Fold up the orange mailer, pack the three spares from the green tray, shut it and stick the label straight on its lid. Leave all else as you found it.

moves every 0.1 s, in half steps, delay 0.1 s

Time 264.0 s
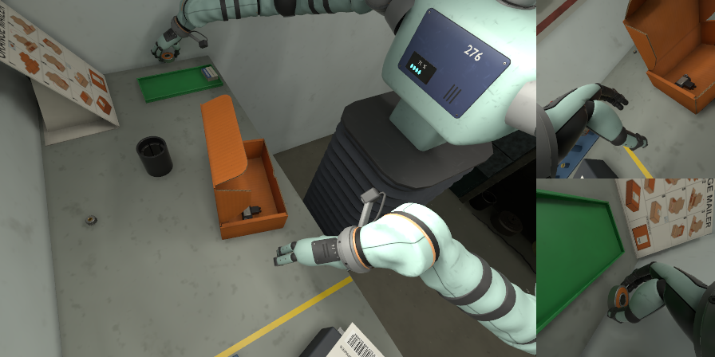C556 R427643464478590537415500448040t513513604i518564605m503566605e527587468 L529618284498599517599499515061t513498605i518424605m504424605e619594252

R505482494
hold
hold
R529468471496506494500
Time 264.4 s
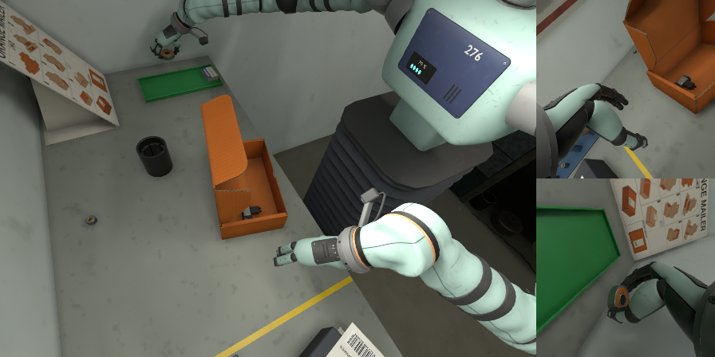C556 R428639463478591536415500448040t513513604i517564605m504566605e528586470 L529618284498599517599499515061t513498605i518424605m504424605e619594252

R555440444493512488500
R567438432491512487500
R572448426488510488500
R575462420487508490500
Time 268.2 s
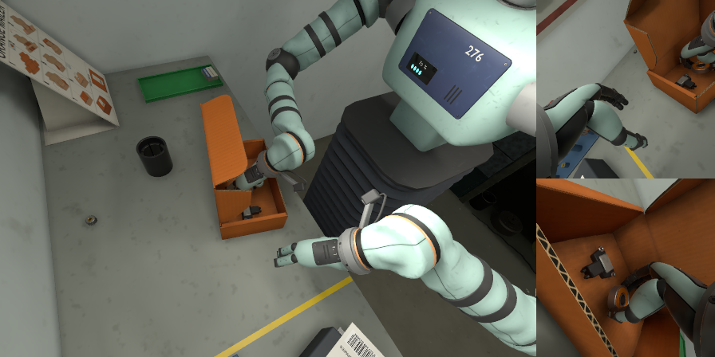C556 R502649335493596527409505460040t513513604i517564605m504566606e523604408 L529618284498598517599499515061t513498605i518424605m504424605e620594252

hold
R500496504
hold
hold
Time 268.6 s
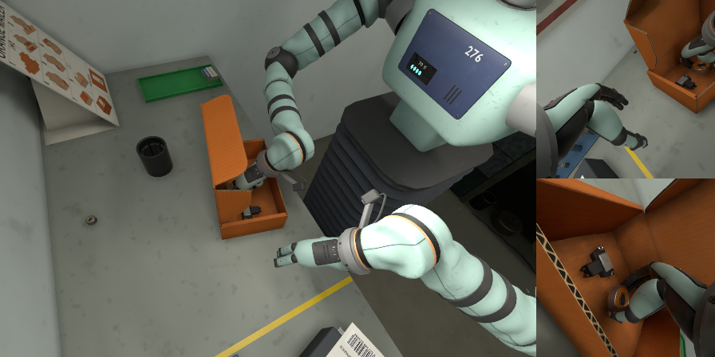C556 R502649335493596527409505460040t513513604i517564605m504566606e522603408 L529618284498598517599499515061t513498605i518424605m504424605e619595252

Rt502517497i500488498m500494499
R502498501t500506500i500496500m500498500
Rt500499500i500501500m500501500
R501498503t500499500i500501500m500501500
R501500503t500499500i500502500m500502500
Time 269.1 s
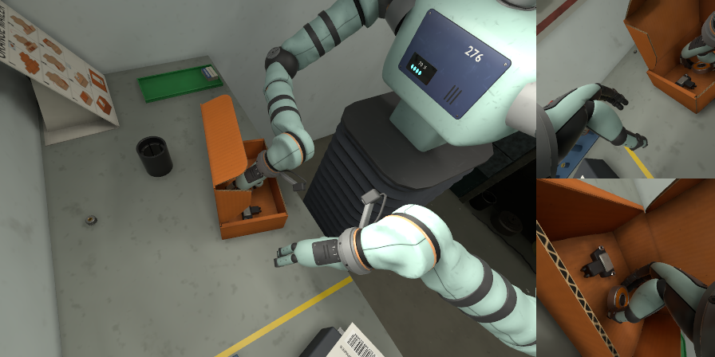C556 R502649335494596527409505460041t513512605i518565606m504566606e522603408 L529618284498598517599499515061t513498605i518424605m504424605e619594252

R503494504t500498500i500502500m500503500
R505468504t500495500i500505500m500505500
R507440508t500490500i500510500m500510500
R513426515499502502500t500487500i500514500m500514500
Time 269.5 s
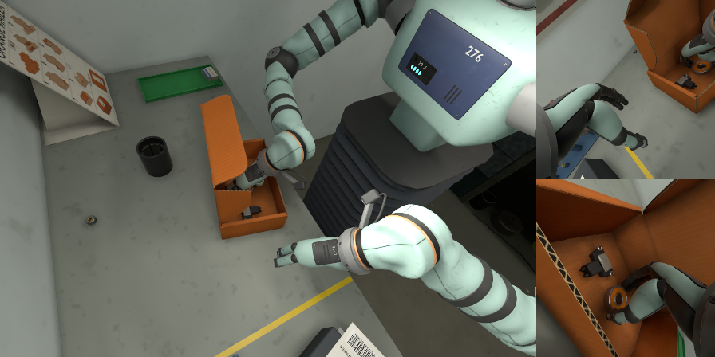C556 R503647336494596527409505459048t513509605i518569606m504570606e522603409 L529618284498598517599499515061t513498605i518424605m504424605e619595252

R519424526497502501500t500489500i500512500e496498514
R521432550494506499500m500505499e496504536
R519444573488510497500
R513456594484512497500
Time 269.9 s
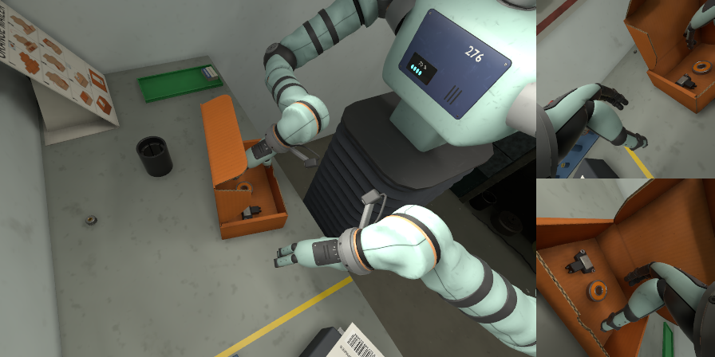C556 R506631342494597523408503461076t513495605i518584606m504583606e521603413 L530618283498598517599499515061t513498605i518424605m504424605e619594252

R507468613479516497500t500501500
R499478621479522497500
R491484624482526496500
R478488618487534499500
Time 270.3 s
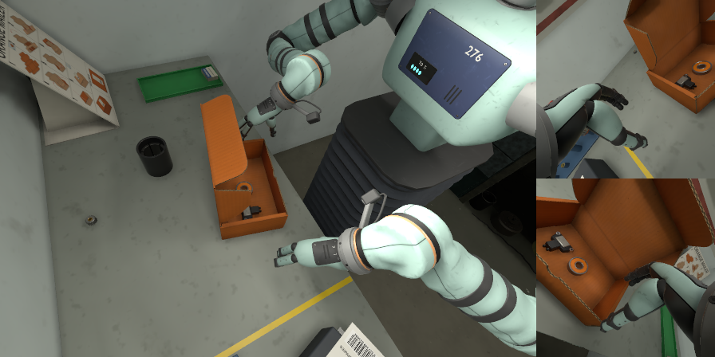C556 R507624364498600508404500472075t513495605i518584606m504583605e524606437 L529618284498598517599499515061t513498605i518424605m504424605e620595252

R468492611492540498500
R457496606496546498500
R450496602500552500500
R447498599502554501500
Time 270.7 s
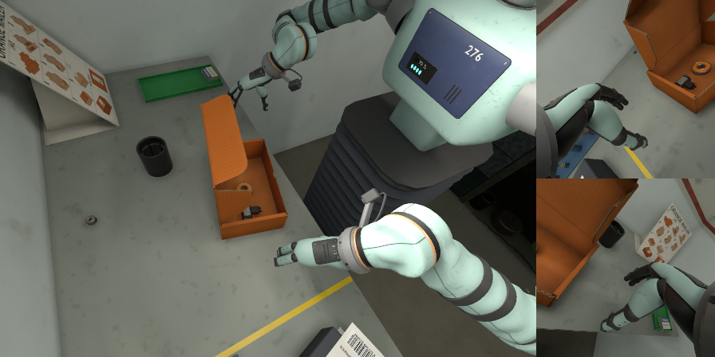C556 R502622386500600500400500496075t513496605i518584606m504583605e530601459 L529618284498598517599499515061t513498605i518424605m504424605e619595252

R447498599502554501500
R446498601502554501500
R445498600502554501500e512474532
R445498598502554501500e509478524
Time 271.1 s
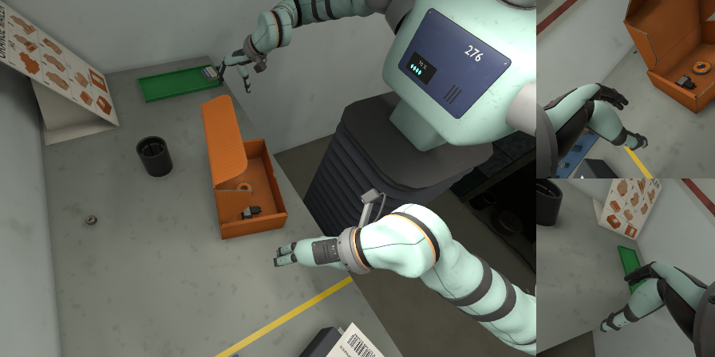C556 R488622410500600500408500540075t513496605i518584606m504583605e533594470 L529618284498598517599499515061t513498605i518424605m504424605e619595252

R447498599501554503500e507478523
R452500599501550503500e505480518
R457504597502546501500e506484516
R467510595502536501500e511492514
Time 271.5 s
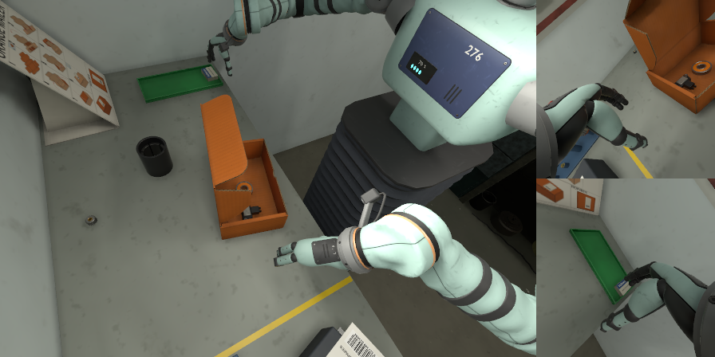C556 R476622431500600500431500572075t513496605i518584606m504583605e535589475 L529618284498598517599499515061t513498605i518424605m504424605e619595252

R477518593502526501500
R488524592502516501500
R498526585501508503500
R501516554501504503500
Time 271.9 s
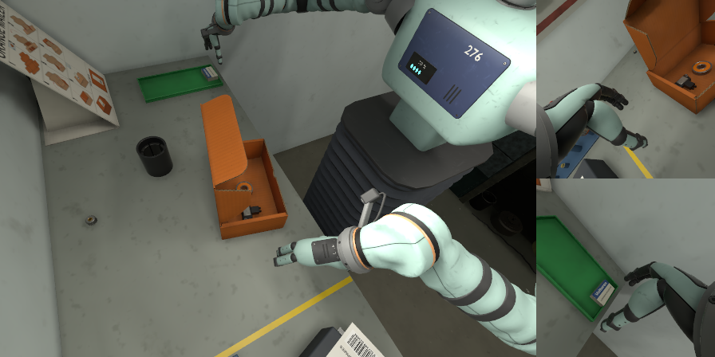C556 R470626451501600500447501585075t513496605i518584606m504583605e540588480 L529618284498598517599499515061t513498605i518424605m504424605e619594252

hold
hold
hold
hold
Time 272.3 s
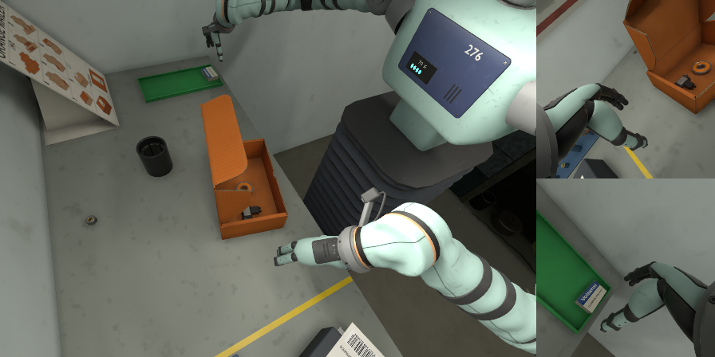C556 R470629458500600500449500586075t513496605i518584606m504583605e543587482 L529618284498599517599499515061t513498605i518424605m504424605e619595252

hold
R505496498
hold
hold
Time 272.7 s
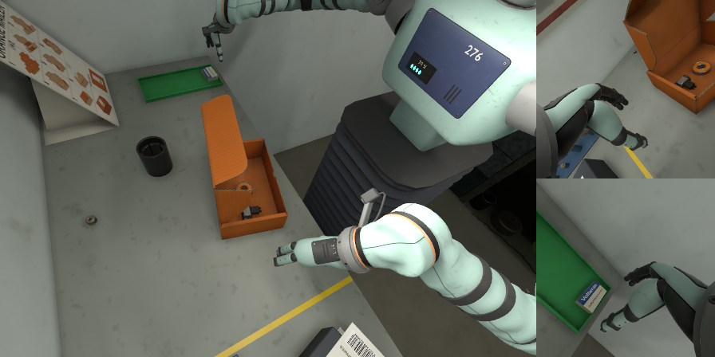C556 R470629458500600500449500586075t513496605i518584606m504583605e543587482 L529618284498599517599499515061t513498605i518424605m504424605e619594252

hold
R490522498
R478548494
R475556493
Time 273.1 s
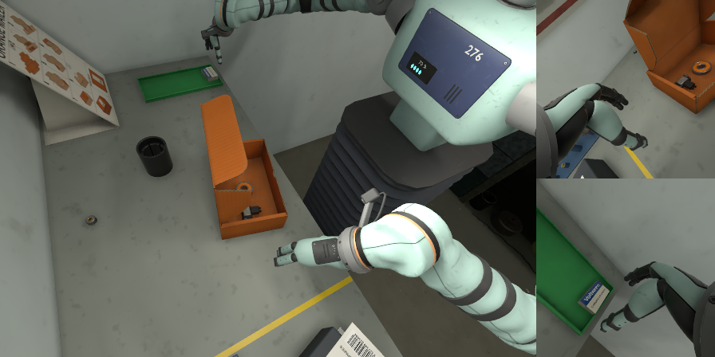C556 R469633457500600500449500586075t513496605i518584606m504583605e542589481 L529618284498599517599499515061t513498605i518424605m504424605e619594252

R477554493500500500500
R486546498
R496538498
R503532499
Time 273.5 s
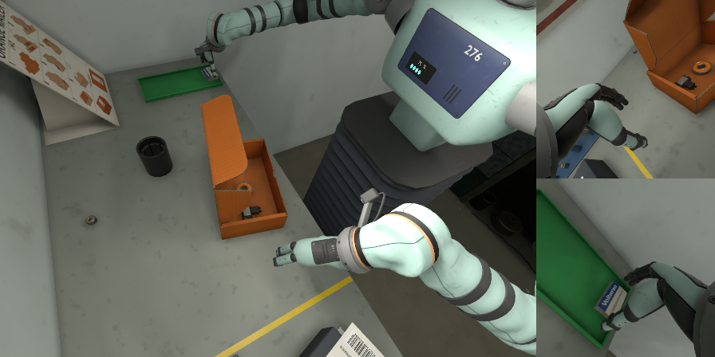C556 R464643457501600500449500586075t513496605i518584606m504583605e540594476 L529618284498599517599499515061t513498605i518424605m504424605e619594252

R503526499
R503516499
hold
hold
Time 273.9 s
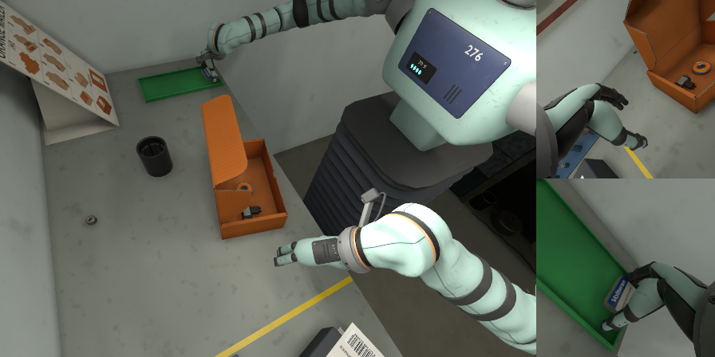C556 R464650456500600500449500586075t513496605i518584606m504583605e540597474 L529618284498599517599499515061t513498605i518424605m504424605e619594252

R502496501
Rt500502500i500498500m500497500
Rt500504500i500496500m500495500
Rm500495500
Rt500503499i500497499m500495500
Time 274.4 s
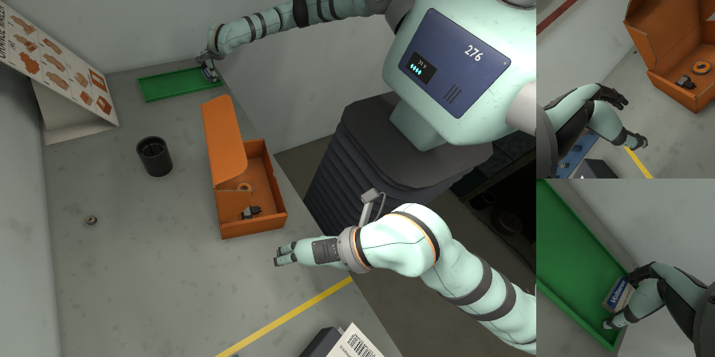C556 R464650457500600500449500586069t513498605i518581606m504580605e540597474 L529618284498599517599499515061t513498605i518424605m504424605e619594252

Rt500503499i500497499m500495500
Rt500504500i500496500m500495500
Rt500506500i500494500m500495500
Rt500506500i500494500m500495500
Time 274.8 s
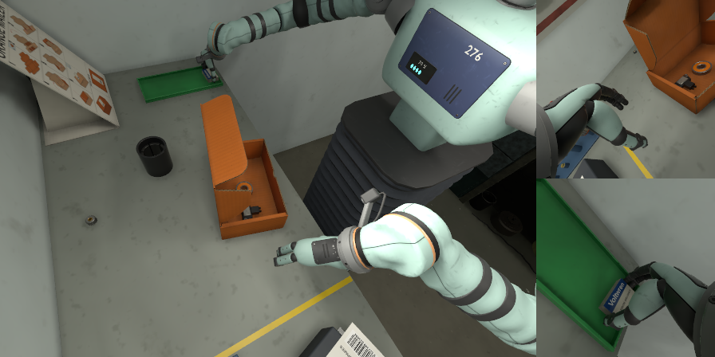C556 R464650457500600500449500586061t513502604i518577605m504575605e540597474 L529618284498599517599499515061t513498605i518424605m504424605e619594252

Rt499500500i500495500m499500500
Rt500505500i500497500m500499500
Rt500515500i500493500m500496500
Rt501524498i500488499m500493499
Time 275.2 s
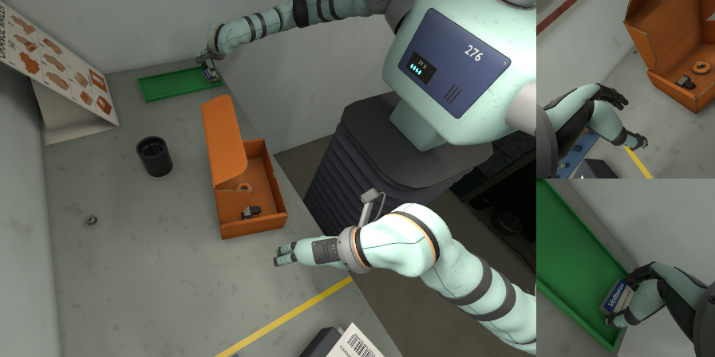C556 R464650457500600500449500586057t513503604i518573605m503573605e540597474 L529618284498599517599499515061t513498605i518424605m504424605e619594252

R503494499t501524498i500486499m500492499
R503482499t501524497i500485499m500490499
R502464501
R502442501t502524497i499485499
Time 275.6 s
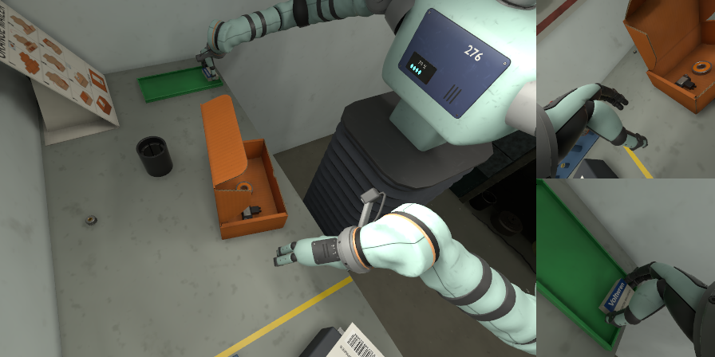C556 R464647457500600500449500586054t513505604i518572605m503573605e540597475 L529618284498599517599499515061t513498605i518424605m504424605e619594252

R503428499
R504452500
R502482501
hold
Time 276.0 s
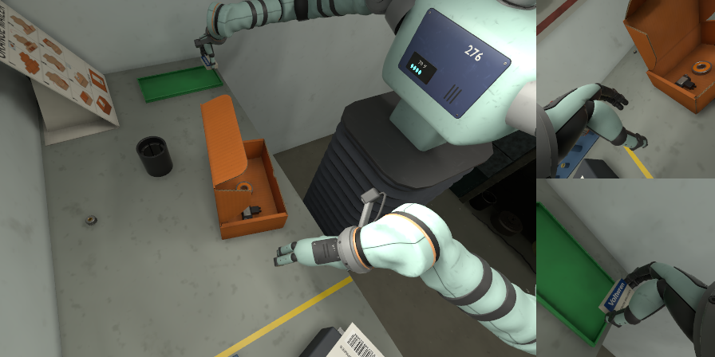C556 R464637457500600500449500586054t513506605i517572605m503573605e540593477 L529618284498599517599499515061t513498605i518424605m504424605e619594252

hold
R521464459500486500500
R543432418500472500500e497484507
R553436401500462500500
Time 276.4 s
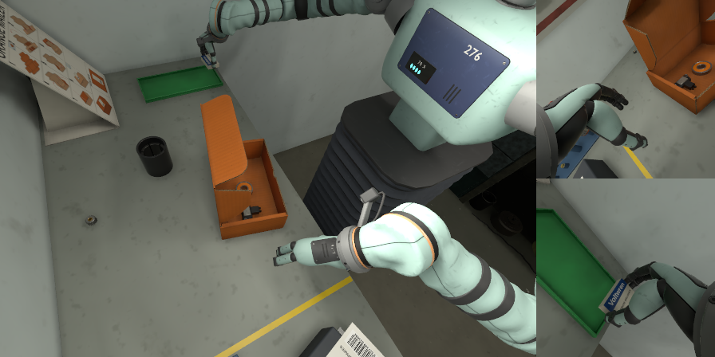C556 R467632451500600500443500582054t513506605i517572605m503573605e540592477 L529618284498599517599499515061t513498605i518424605m504424605e619595252

R557454392498456499500
R561472387498450499500
R563484384499446497500
R566490383499444497500
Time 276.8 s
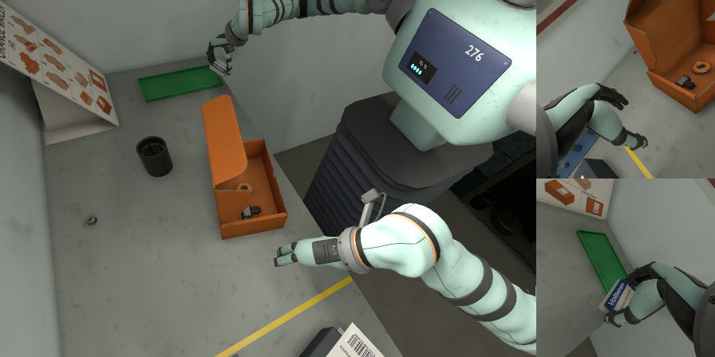C556 R479624427499600500418499557054t513506605i517572605m503573605e538591477 L529618284498598517599499515061t513498605i518424605m504424605e619594252

R567494381498444499500
R567494379498444499500t500524497e479536450
R567494379498444499500e476540438
R566494378498446499500
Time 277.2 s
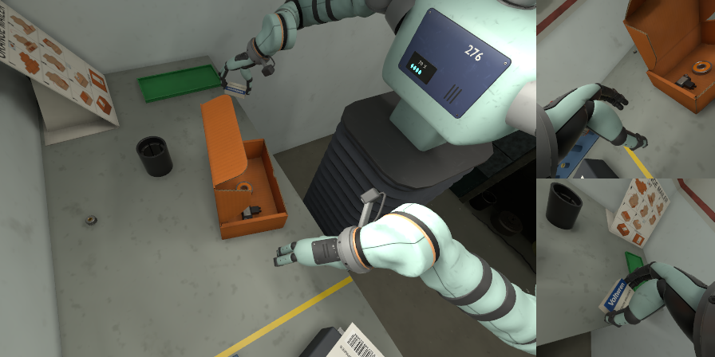C556 R492623404499600501403499524054t513506605i517572605m503573605e534597469 L529618284498599517599499515061t513498605i518424605m504424605e619594252

R560496380498450499500
R547498385498458499500
R533504387499466497500
R515510392498478499500
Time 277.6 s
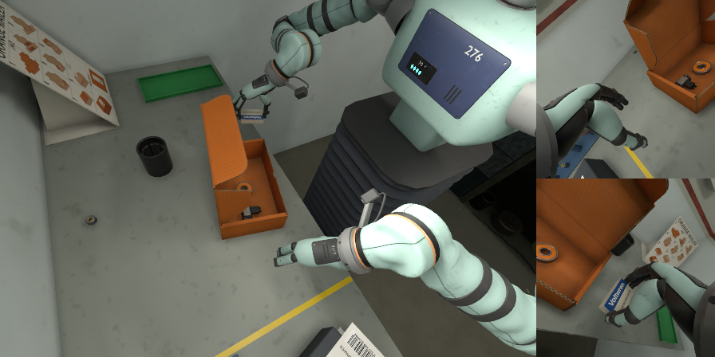C556 R505623375499600501401500484054t513506605i517572605m503573605e528604452 L529618284498599517599499515061t513498605i518424605m504424605e619595252

R500516401498488499500
R490528418
R483540437
R477548459
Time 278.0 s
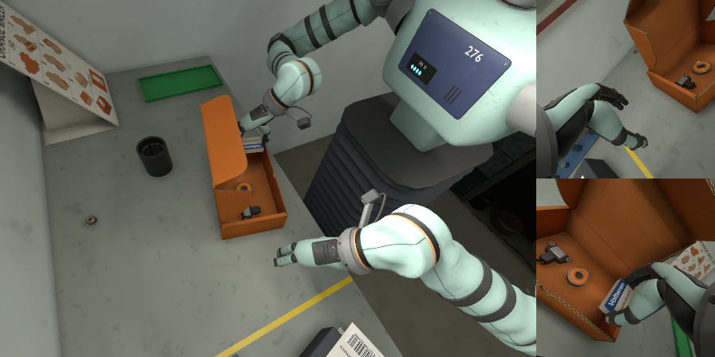C556 R504629355500600501403501477054t513506605i517572605m503573605e524607433 L529618284498598517599499515061t513498605i518424605m504424605e619595252

R477554474
R483556485
R487554494
R494550499
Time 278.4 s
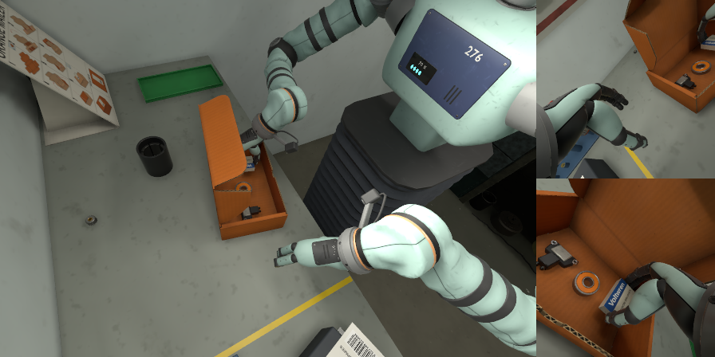C556 R499641349501600501403501477054t513506605i517572605m503573605e525608429 L529618284498598517599499515061t513498605i518424605m504424605e619595252

R497542501e502500505
R500524500
hold
hold
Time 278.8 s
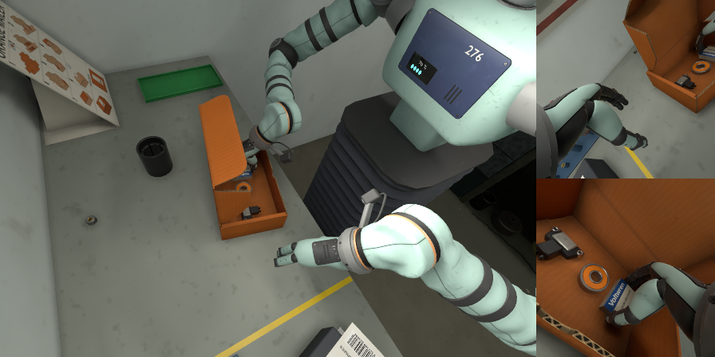C556 R498649349500600500403500476054t513506605i517572605m503573605e525609430 L529618284498598517599499515061t513498605i518424605m504424605e619594252

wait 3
R500496504
hold
hold
R502498501
hold
hold
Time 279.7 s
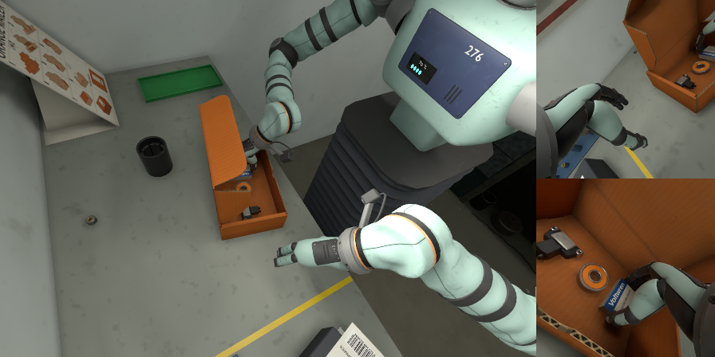C556 R498649349500600500403500476054t513506605i517572605m503573605e525609430 L529618284498598517599499515061t513498605i518424605m504424605e619594252

Re477474502
Re455446501
Re451436497
R499496502500500500500e455434492
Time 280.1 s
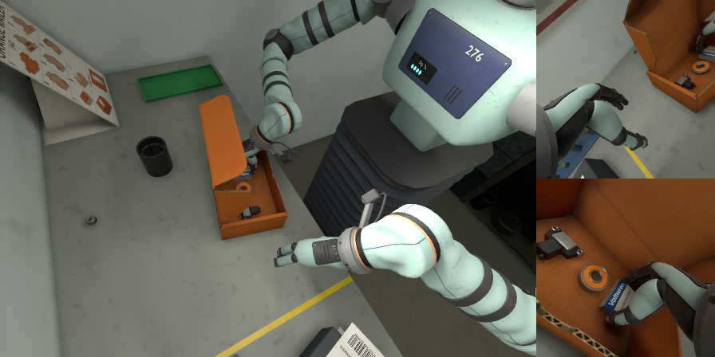C556 R498649349500600500403500476054t513506605i517572605m503573605e521603430 L529618284498598517599499515061t513498605i518424605m504424605e619594252

Re464442492
hold
hold
hold
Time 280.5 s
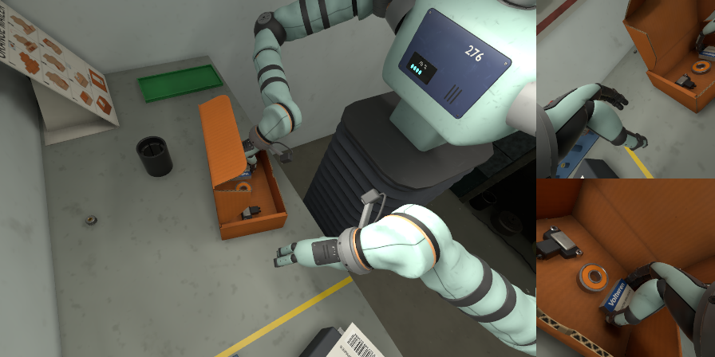C556 R498649349500600500403500476054t513506605i517572605m503573605e514592429 L529618284498598517599499515061t513498605i518424605m504424605e620594252

hold
R501498503t500518499i500488500m501493499 L470494526514492502500t500503500i500497500m500497500
R502500501t500506500i500496500m500498500 L440492549527484504500t500505500i500495500m500495500
Rt500499500i500501500m500501500 L432494556530482503500t500504500m500496500
R501502503t500499500i500502500 L438502557527482504500
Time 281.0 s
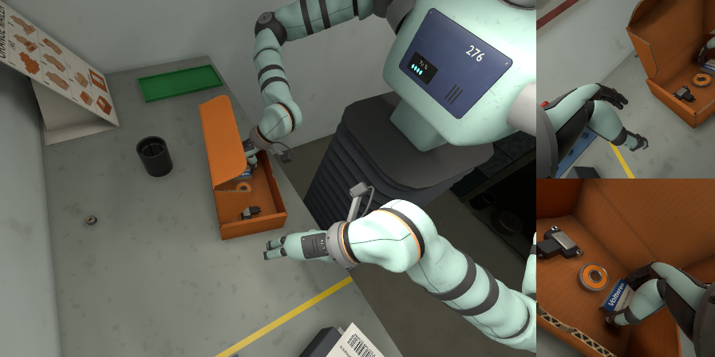C556 R498649349500600500403500476055t513505605i517573605m503573606e514592429 L523618289496596527598498521066t513500605i518421605m504421605e613597255

Rt500499500i500502500m500502500 L455516554518488504500
R504494502t500498500i500502500m500502500 L473532549512492503500
R504466502t500495500i500505500m500506500 L484542543
R505436503t500493500i500508500m500508500e485470504 L491544538
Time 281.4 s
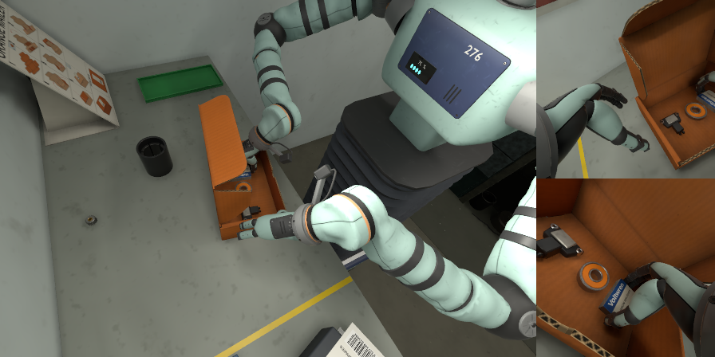C556 R498649349500600500403500476060t513502605i517575605m503575606e514593429 L512622301491591541595496530070t513502605i518419605m504419605e604602262

R515418505e480460504 L496540527
R525408507 L497534516
R538400504 L500530509
R548394496500498500500 L503524504
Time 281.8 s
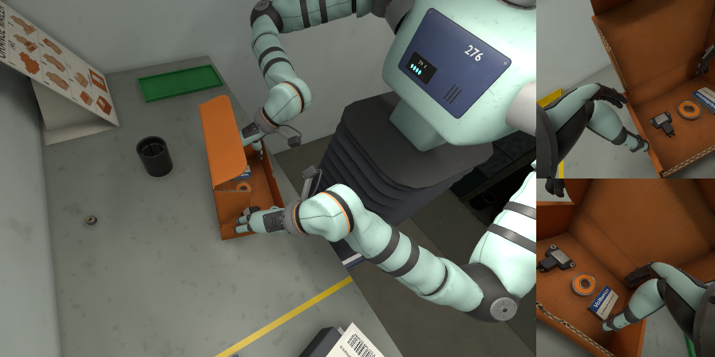C556 R501633350500600500403500476075t513496604i517583605m503583606e510585430 L510631307491591541595496530070t513502605i518419605m504419605e604608268

R551388486 L503516499
R543386478501498498500
R525386474499498497500
R506384472497498496500 Li498501500
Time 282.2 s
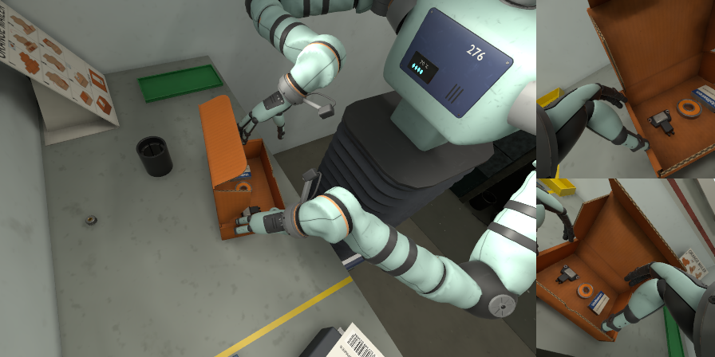C556 R511609348499600499403499475075t513495605i517583605m503583606e506572424 L510633307489590541595497530070t514502605i519418605m504419605e604608269

R488390470495500496500 L501514503i497501500
R470404470494500493500
R444438469497500488500e500492491 Lt498499500i496501501
R420472467499498484500e501528483 Lt498499499
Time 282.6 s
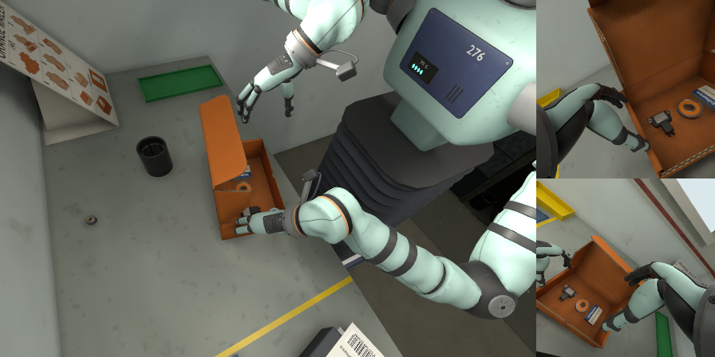C556 R509586341503600495403501474075t513495605i517583605m503583606e504554418 L510633307489590541595498530071t514503605i519419605m504419605e604609269

R408496466499498479500e503542479
R405514467500498476500e506540468 Lt498500499
R413532473504498469500e508534460 Lt498500500i496502500
R432546479505498465500
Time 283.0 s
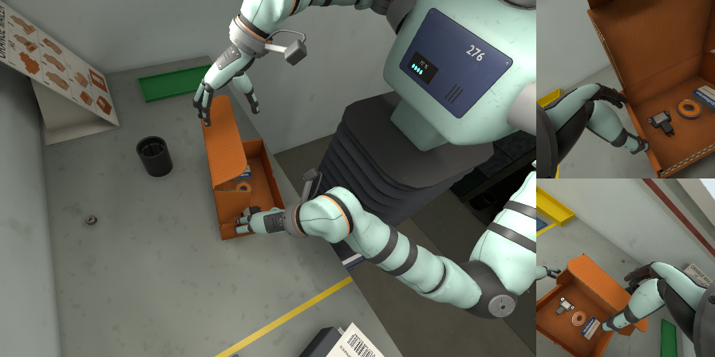C556 R494583335517599496405515473075t513495605i517583605m503583606e505561412 L510633307489590541595498530071t513503604i519419606m504419605e605609269

R463532489503498479500 Lt498499501
R488510497
Li496501500
Lt498498500
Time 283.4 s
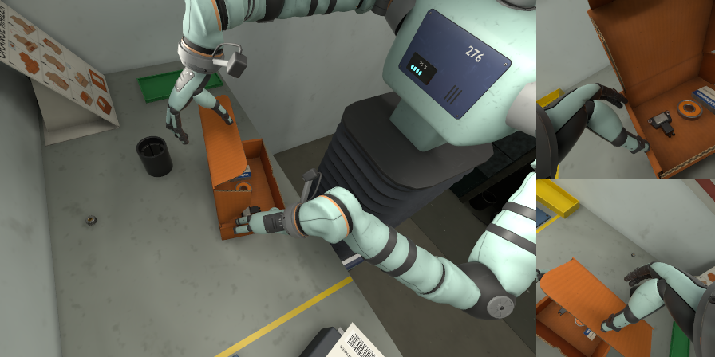C556 R483589331536593499410534472075t513495605i517583605m503583606e506564406 L510632307488590541595499530071t513503604i518420606m504419605e605609268

R499500502
hold
R498502499
R496502498
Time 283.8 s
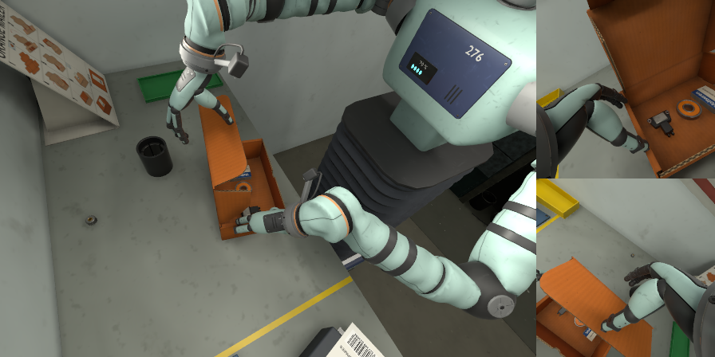C556 R483590331535594499410533472075t513495605i517583605m503583606e506564407 L510632307489590541595498530071t512503604i518419606m504419605e604609268

Li496502499
hold
Lt498498501
hold
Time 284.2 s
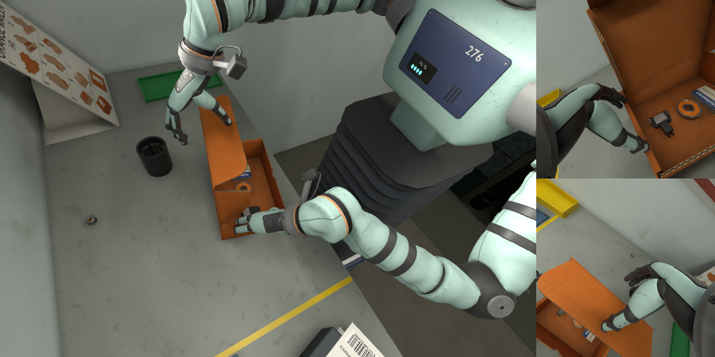C556 R482590331535594499410534472075t513495605i517583605m503583606e506565406 L510633307489590541596498530071t512503604i518419605m504419605e604609268

R510504502t500505500i500495500m500495500 Lt499497501i496502501
R529516505501500498500t500511500i500489500m500490500 Lt499497500
R540522508500500500500t500504501i500498501m500499500
R544520510500500504500t500511500i500494500m500497499
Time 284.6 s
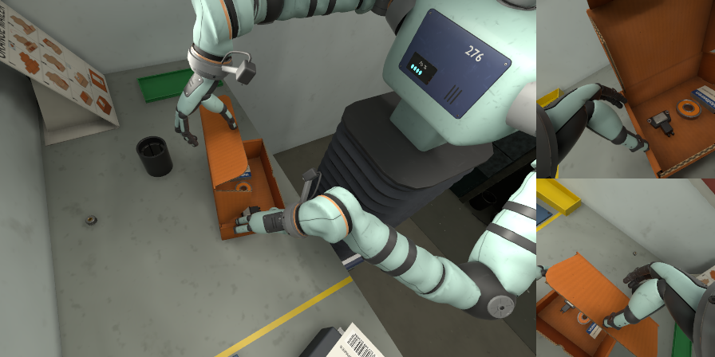C556 R486593331535594499410534472061t513502605i517576606m503576606e506566408 L510632307489590541596498529071t512502605i518419605m504419605e604609268

R545520512498500508500t501518499i500489500m500494499
R543520511498500510500t501523497i500485499m500492499
R540524510497500505500t501514498i500491499 Lt500498500i497503500
R532532508498502504500t500509498i500489498m500490499e505528513
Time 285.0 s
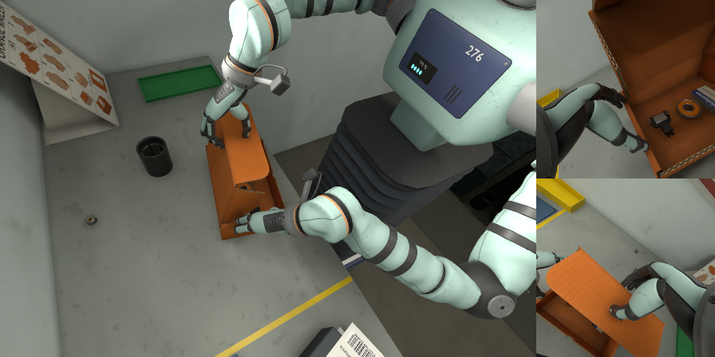C556 R496597334529596497408527472035t513521604i517566606m503571605e505569413 L510632307489590541596498529071t512502604i517419605m504419605e604609268

R523542507t500501500i500494499m500492500e507534508
R517548506501500503500t500499500i500497500e509536509
R514550504499500506500t500501500i500499500m500497500 Lt500497501i497504501
R515548505498502514500t499502500i500501501
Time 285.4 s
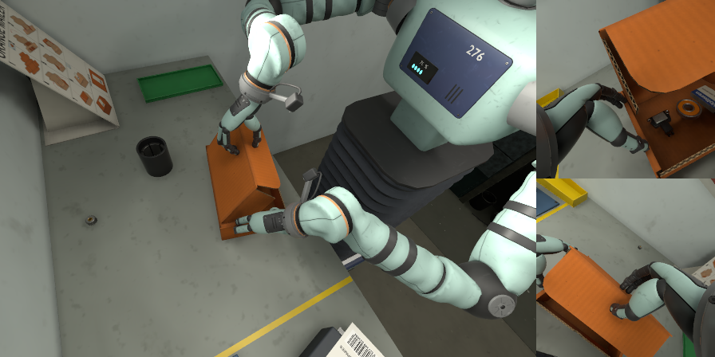C556 R501606335526597496407524472030t514519604i517560605m503563604e507575416 L510632307489590541596498529071t512502604i518418605m504419605e604609268

R511536505497502516500t499502500i500502501m500499501
R504518502m500500501
Rt500504500m500501501
R494504499t500504500 Li496505501
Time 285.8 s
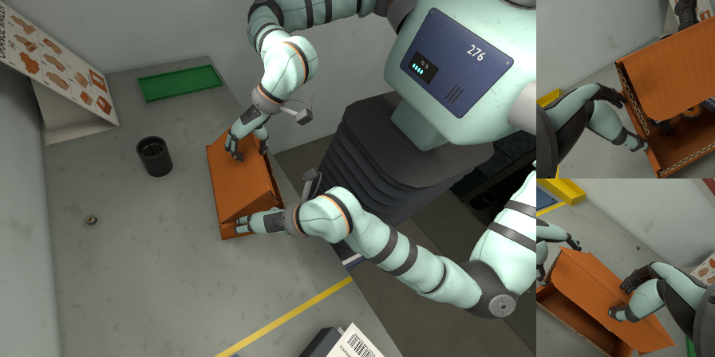C556 R504612336518598494405516473035t513514604i517561606m503562605e508580418 L510632307489590541596498529070t513502605i518418605m504419605e604609269

Lt500498500
R501510503498500508500t499504500 Li496505501
R512522508493502523500
R520532509490504535500t499498500i500506500m500506500 Lt500498500i496505500
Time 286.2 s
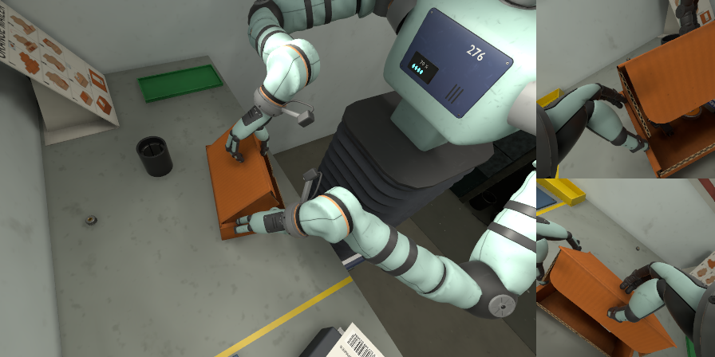C556 R504613336513599493404511473037t513512605i517561606m503563605e509581418 L510632307489590541596498529070t513502604i518419606m504419605e604609269

R522534510491504538500t499494500i500510500m500510500
R513524506495502524500t499494499i500509500m500511499 Li496506500
Rt499496499m501508499
Rm500502500
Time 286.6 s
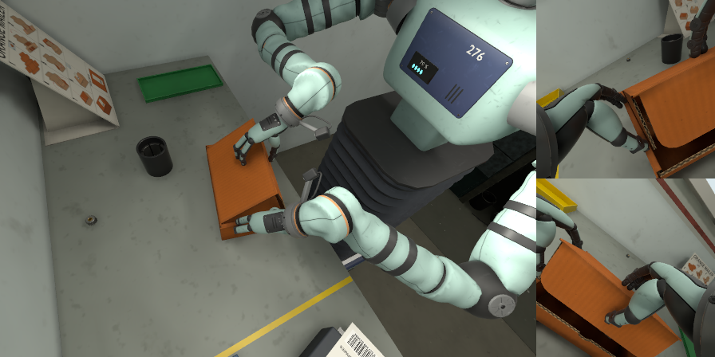C556 R508619338492599487404489475055t513504604i517571606m503573605e511588420 L510632307489590541596498529071t512503604i518419605m504419605e604609269

R498498499t500501500m500498501 L498498499500500500500
R500498500t500502500m500497500
Rt500503500m500498500
Rt500504501 L504500502t500499500i499501500
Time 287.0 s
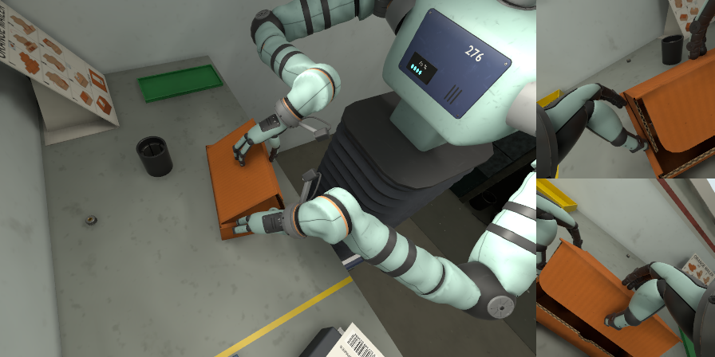C556 R508619338493599488404490475057t512503604i517572606m503573605e511588420 L509632307488590541596499529067t512501604i515423606m504419605e604609268

Rt500505500 Lt500501500i500499500
Rt500505501
R507514503495502515500t500506500 L504508502500500496500i501499500
R517534506490504535500 L504516502501498494500i501499500
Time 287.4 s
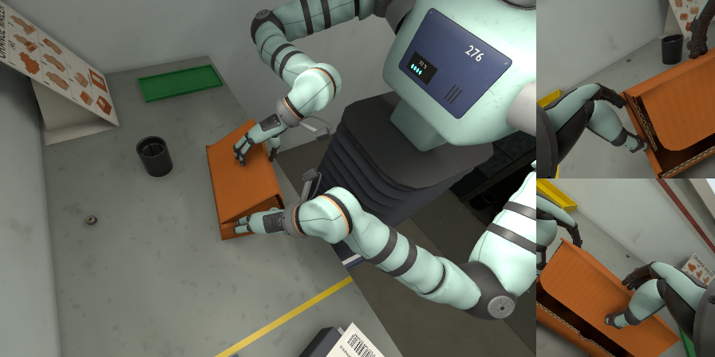C556 R508619338491599487404488475055t512504604i517572606m503572605e511588420 L510632307489590541596499529068t512502604i515422605m504419605e605609268

R523542508490504540500t501506500 L504518502501498494500i501499500
R522538510491500533500 Li501499500
R521528512497490516500 Lt500501500
R519520516507482494500m500498500e487478518
